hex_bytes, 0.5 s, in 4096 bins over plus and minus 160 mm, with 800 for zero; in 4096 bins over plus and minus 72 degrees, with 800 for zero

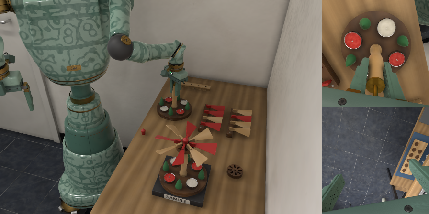R -473 532 726, 0 100 0, 97 0 22, 110. L 66 725 1125, 0 100 -1, -62 1 78, 23. Base. Camera 1631, 0 59 81, 100 0 0

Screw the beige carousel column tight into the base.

8008008008008008000008167E880F800802E2FDFB800800800
